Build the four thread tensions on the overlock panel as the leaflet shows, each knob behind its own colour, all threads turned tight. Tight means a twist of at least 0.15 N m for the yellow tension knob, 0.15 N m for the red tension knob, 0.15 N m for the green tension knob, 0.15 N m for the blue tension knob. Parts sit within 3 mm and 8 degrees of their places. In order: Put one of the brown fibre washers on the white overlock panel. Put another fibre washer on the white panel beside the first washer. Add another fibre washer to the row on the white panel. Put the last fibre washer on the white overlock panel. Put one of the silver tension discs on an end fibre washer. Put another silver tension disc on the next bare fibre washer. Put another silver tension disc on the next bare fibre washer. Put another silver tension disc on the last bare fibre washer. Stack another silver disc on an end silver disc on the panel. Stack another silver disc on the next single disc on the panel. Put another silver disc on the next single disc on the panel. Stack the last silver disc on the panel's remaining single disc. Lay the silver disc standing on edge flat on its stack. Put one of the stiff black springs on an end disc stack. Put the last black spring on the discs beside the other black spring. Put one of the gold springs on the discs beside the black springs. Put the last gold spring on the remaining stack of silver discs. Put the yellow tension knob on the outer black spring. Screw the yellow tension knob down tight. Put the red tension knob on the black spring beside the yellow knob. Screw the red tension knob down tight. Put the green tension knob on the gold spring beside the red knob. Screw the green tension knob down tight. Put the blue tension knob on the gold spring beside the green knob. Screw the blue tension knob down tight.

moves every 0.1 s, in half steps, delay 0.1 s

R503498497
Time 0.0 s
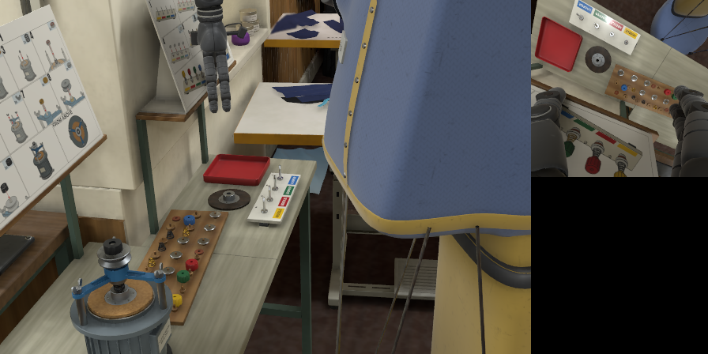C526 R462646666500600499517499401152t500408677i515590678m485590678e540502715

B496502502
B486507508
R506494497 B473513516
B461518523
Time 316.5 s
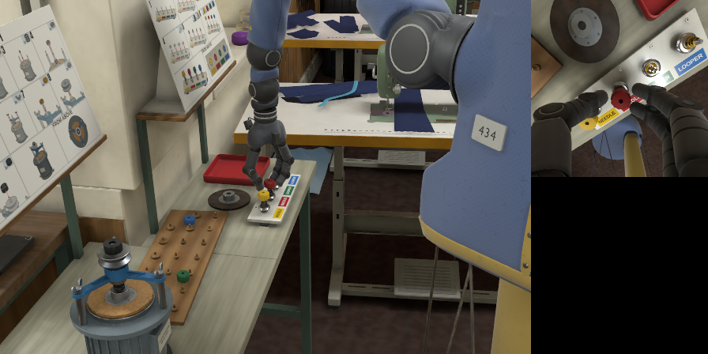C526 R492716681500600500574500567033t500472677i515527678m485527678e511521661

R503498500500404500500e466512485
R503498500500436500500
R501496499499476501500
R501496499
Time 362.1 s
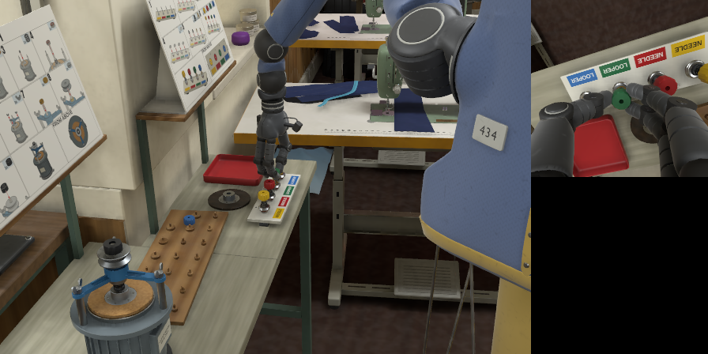C526 R496716698500600500437500422017t500479676i515519677m485519677e563541687

R499496496503602500500
R499496496503600500500e529546516
R499496496500598500500
R500496497500596500500
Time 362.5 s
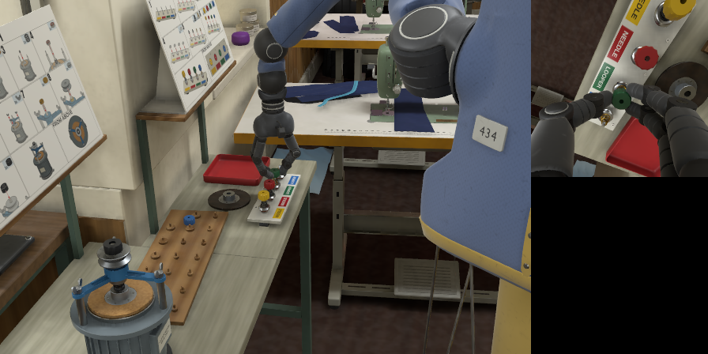C526 R496716697500600500401500488017t500479676i515519677m485519677e573549690

R500496497500596500500e524548513
R500496497500578500500
R500496497501538499500
R500496497501508499500
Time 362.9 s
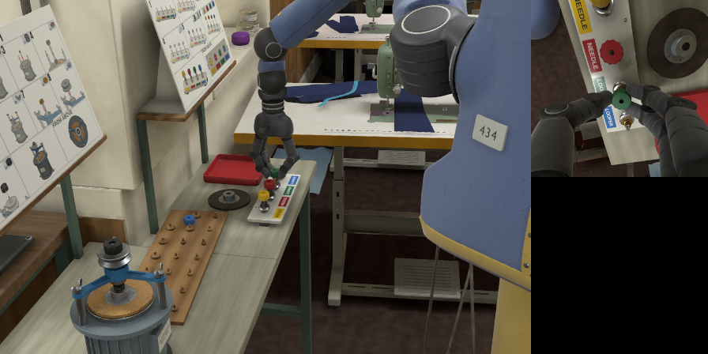C526 R496716697500600500413500549017t500479676i515519677m485519677e581558692

hold
R501496499500500500500
Rt500513495i500491497m500490497
R500496500500498500500t500501500i500499500m500499500
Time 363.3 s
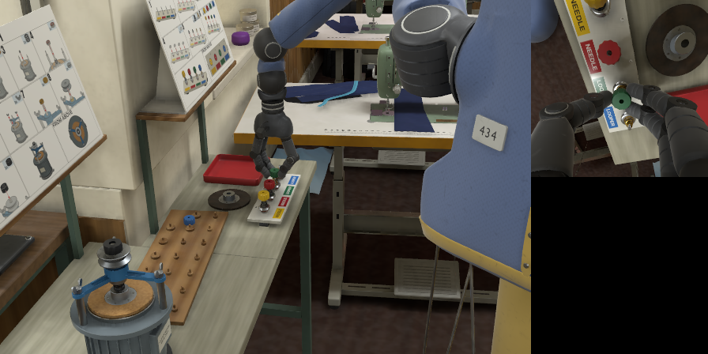C526 R496716697500600500413500550017t500479676i515519677m485519677e581558692

R500496500500490500500t500499500i500501500m500501500
R501498499500478500500t500498500i500502500m500503500
R501498499501458499500t500497500i500503500m500504500
R500498500501428499500t500496500i500505500m500505500e465478495
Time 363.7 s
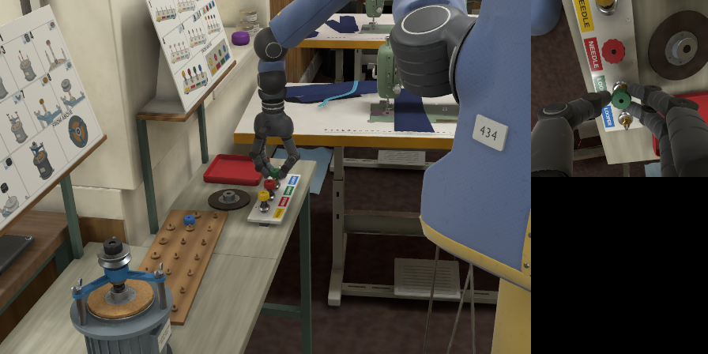C526 R496716697500600500408500539023t500476676i515522678m485522678e580557692

R499498499500408500500t500496500i500505500m500505500
R499496499500402500500m500503500
R499496499499402499500i500502500e455470491
R499496499499402499500t500499500
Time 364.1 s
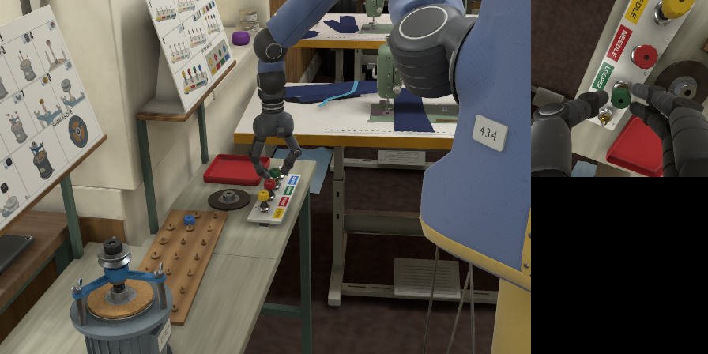C526 R496716698500600500404500471032t500472676i515527678m485527678e573549690

R499496499500400500500
R499496499500402500500e452474488
R499496499500402500500
R499498499500402500500
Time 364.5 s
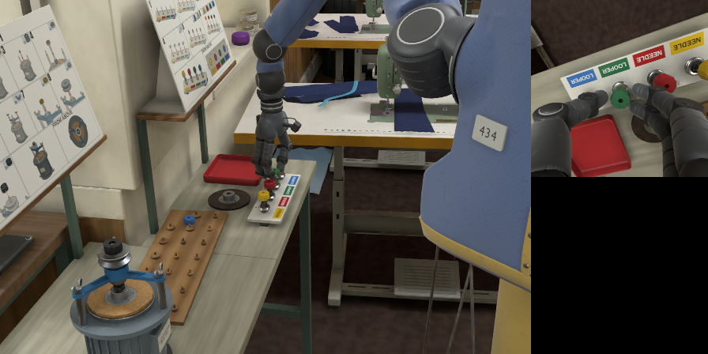C526 R496716698500600500451500413033t500472676i515527678m485527678e563542687

R499498496500402500500e451480487
R499496496500402500500
R499496496500402500500
R497496497500404500500e451486484
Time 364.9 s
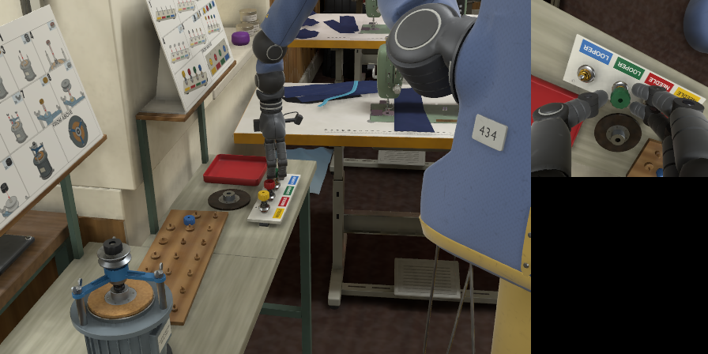C526 R495716697500600500534500406033t500472676i515527678m485527678e550533682

R497496497500402500500
R500496497500402500500
R501498496500402500500
R501498496499402501500e452494485
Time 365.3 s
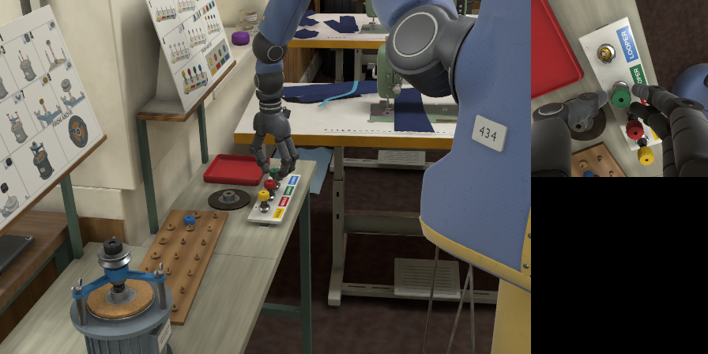C526 R495716697500600501589500455033t500472676i515527678m485527678e539528677

R501496496499402501500
R501496496500402500500e449496482
R501498496500402500500
R500496497500402500500e451502481
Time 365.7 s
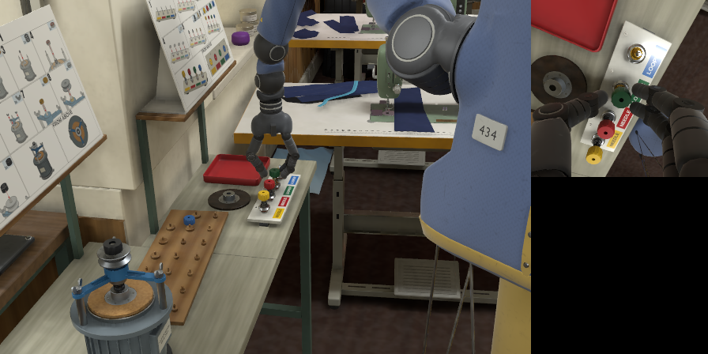C526 R495716697500600500598500519033t500472676i515527678m485527678e532526674

R501496496500402500500
R503498497500404500500
R503498497500402500500e452506482
R501496499499414499500
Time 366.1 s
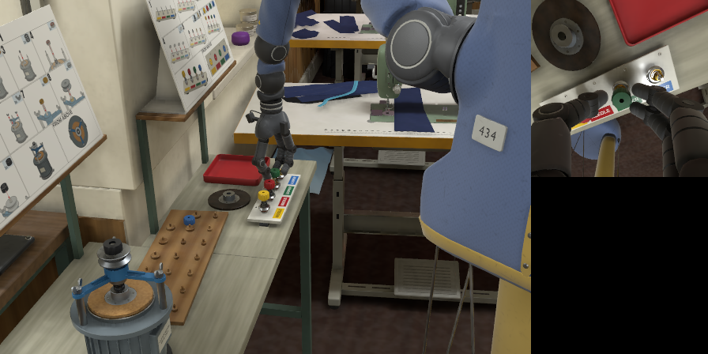C526 R495716697500600500558500582033t500472676i515527678m485527678e521524668

R501496499500454500500
hold
R503498497500498500500
Rt500505500i500496500m500496500
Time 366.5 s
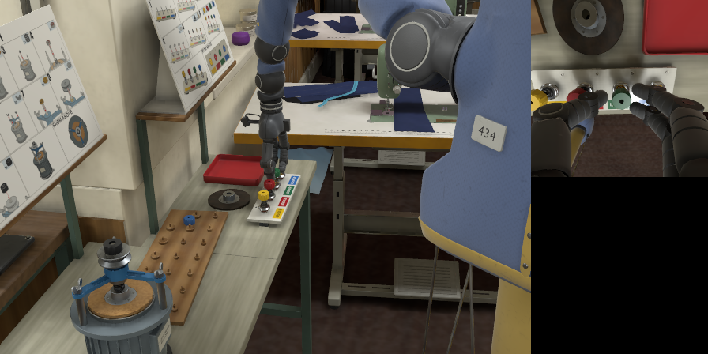C526 R495716697500600500530500595033t500472676i515527678m485527678e517523666

R501498499
Rt500505500i500496500m500496500
Rt500505500i500496500m500496500
Rt500505500i500496500m500496500
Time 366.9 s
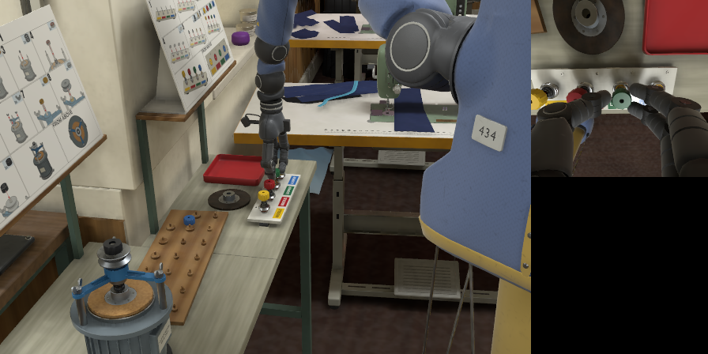C526 R495716697500600500530500595024t500477676i515523678m485523678e516523666

Rt500499500i500496500m500501500
Rt500502499i500499499m500499499
Rt500511495i500493497m500491497
Rt500519493i500488496m500486496
Ri500488496m500487496
R500496500500514500500t500516494
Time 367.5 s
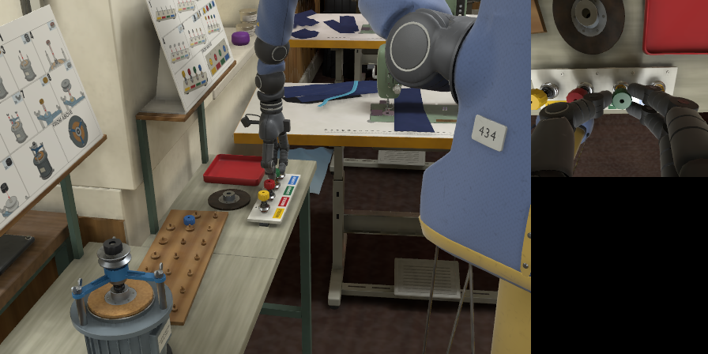C526 R495716696500600500530500595018t500480676i515520677m485521678e516523666

R500496500500552500500i500488496e525512520
R500496500501586501500t500516493m500487496
R500496500501600501500t500519492i500486495m500486495
R500496500500602500500t500522490i500483494m500483494
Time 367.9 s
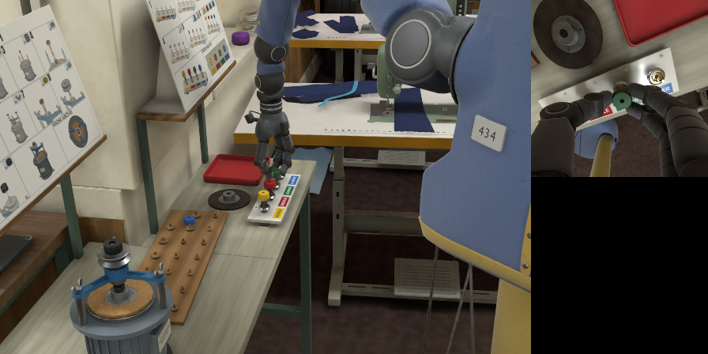C526 R495716697500600500570500572018t500480676i515520677m485521677e522524669

R500496500500600500500e542520529
R501496499501602501500t500523490
R501496499501602501500
R501496499500602500500e541526527
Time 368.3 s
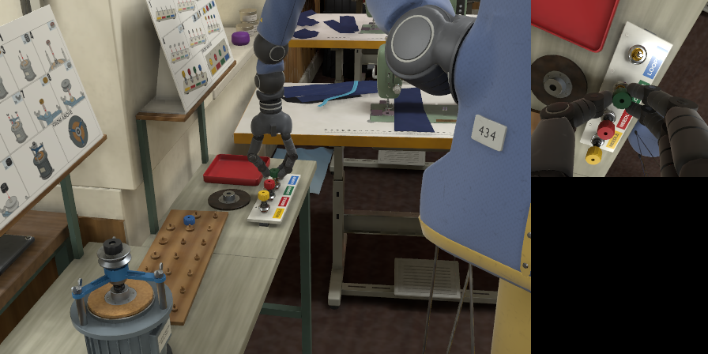C526 R495716697500600500600500502018t500480676i515520677m485520677e532526674

R501496499500602500500
R503496497500600500500
R501496496500600500500e541532525
R501496496500602500500
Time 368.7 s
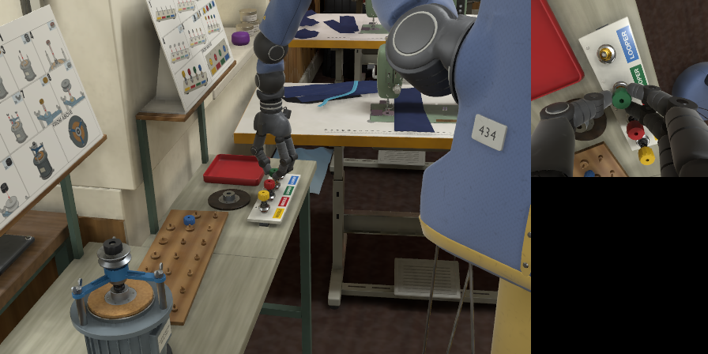C526 R495716698500600500572500431017t500480676i515519677m485520677e543530679

R501496496500600500500
R501496496501600499500e538536525
R501496496501602499500
R501496496501602501500
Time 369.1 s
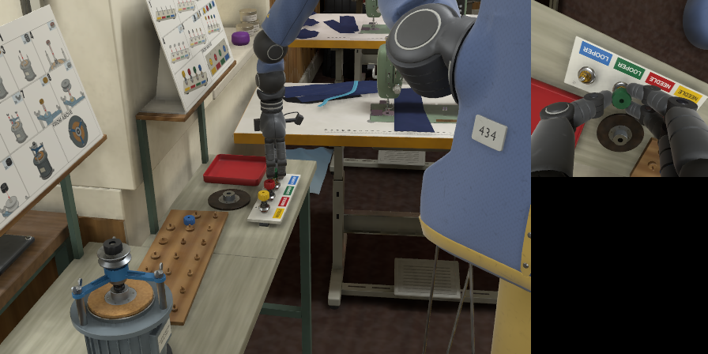C526 R495716698500600500502500400017t500480676i515519677m485520677e554535684

R500496494501600501500
R500496494500600500500e536544520
R500496494500600500500
R500496494500600500500
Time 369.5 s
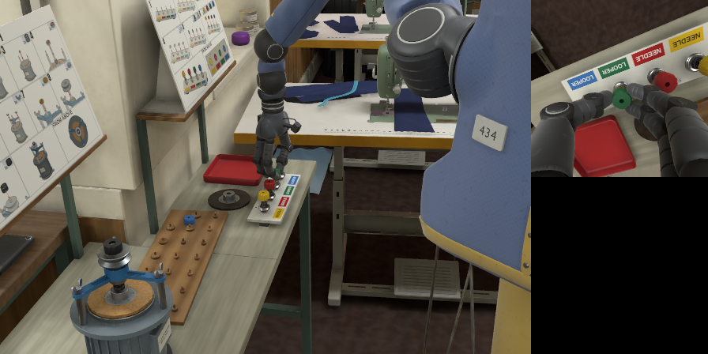C526 R496716698500600500431500428017t500480676i515519677m485520677e565542687

R500496494500600500500e531546517
R499496496500600500500
R499496496500598500500
R499496496501596499500e524548513
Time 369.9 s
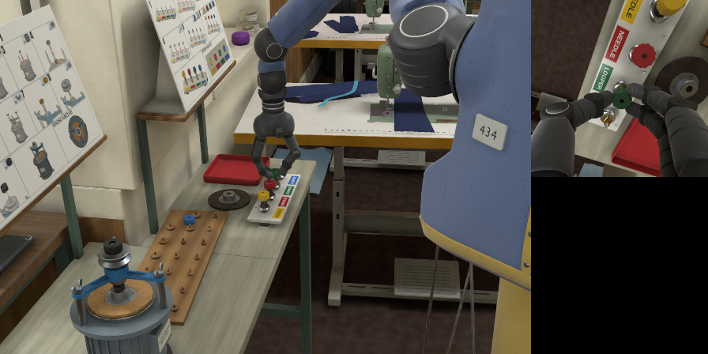C526 R496716697500600500400500505017t500480676i515520677m485520677e576552691

R499496496501594499500
R499496496500564500500
R499496499500524500500
R499496499
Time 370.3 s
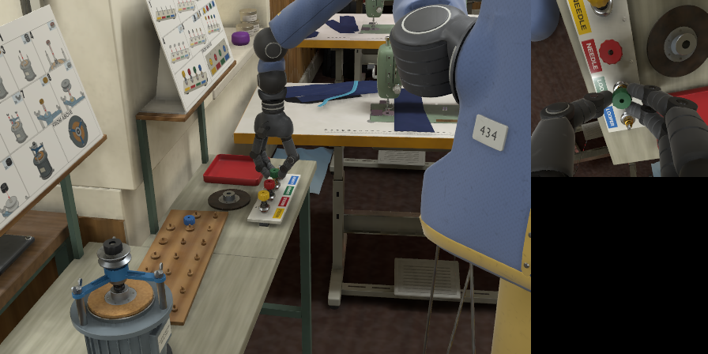C526 R496716697500600500413500550017t500480676i515520677m485520677e581558692

hold
Rt500520492i500486495m500486495
Rt500508497i500494498m500494498
R499498499500496500500t500499500i500501500m500501500
R499498499500486500500t500498500i500502500m500502500
R500498497500472500500t500498500i500503500m500503500
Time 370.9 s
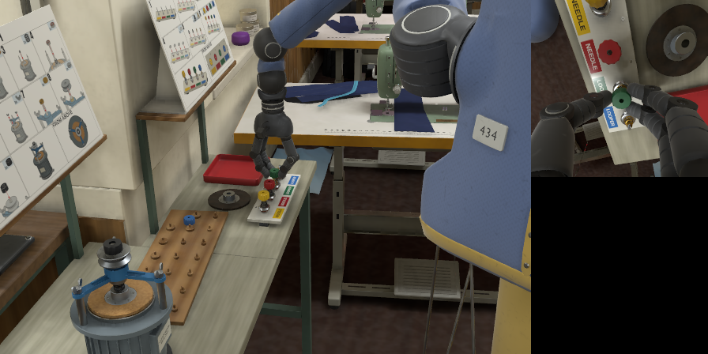C526 R496716697500600500413500549020t500478676i515520678m485520678e581558692

R501498499501444499500t500497500i500504500m500504500
R500498500501418499500t500495500i500505500m500505500
R499496499500406500500e462472492
R499496499499402501500
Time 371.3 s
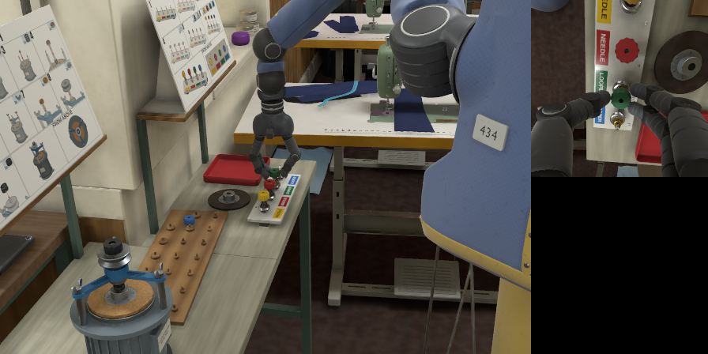C526 R496716698500600500400500501030t500473677i515525678m485525678e574551691

R499496499499402501500
R499496499500402500500e451472489
R499496499500402500500
R499496499500402500500
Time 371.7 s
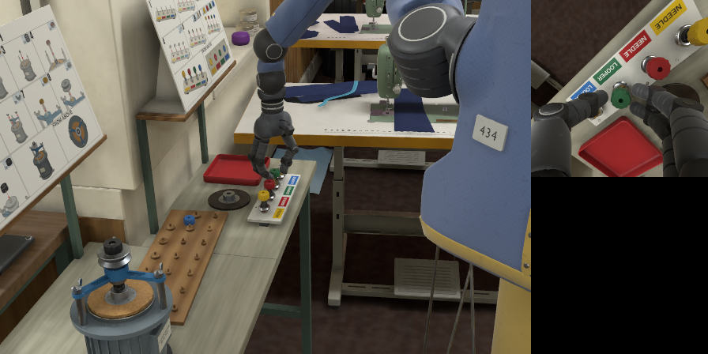C526 R496716698500600500421500439033t500472677i515527678m485527678e567545689

R497496497500402500500e451478487
R497496497500402500500
R497496497500402500500
R499498496500402500500e449482485
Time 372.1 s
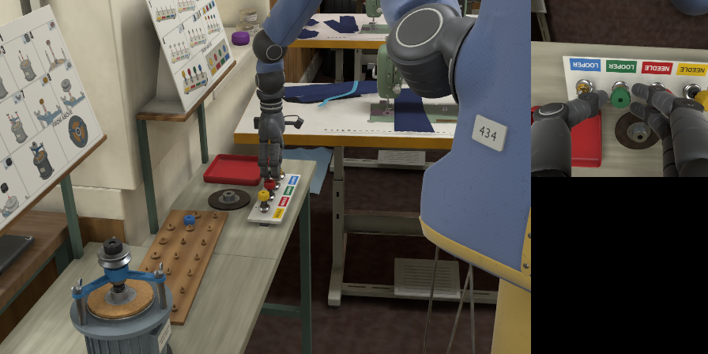C526 R495716698500600500485500401033t500472677i515527678m485527678e557538685

R499498496500402500500
R499496499500402500500
R499496496500402500500e451488484
R499496496500402500500
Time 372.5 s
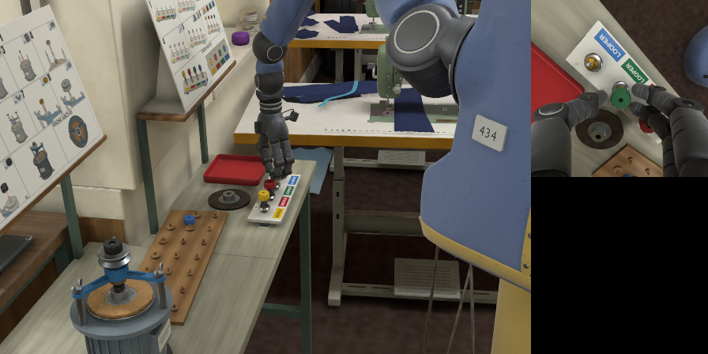C526 R495716698501600500557500418033t500472677i515527678m485527678e546531680

R500496497499402501500
R501498496499402501500
R501498496500402500500e449496482
R501496496500402500500
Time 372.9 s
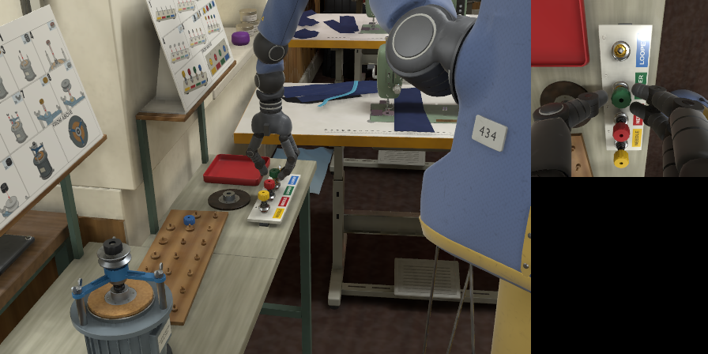C526 R495716697500600500599500490033t500472677i515527678m485527678e534527674

R501496496500402500500e452498482
R503498497500404500500
R503498497500404500500
R503496497500402500500e451504481
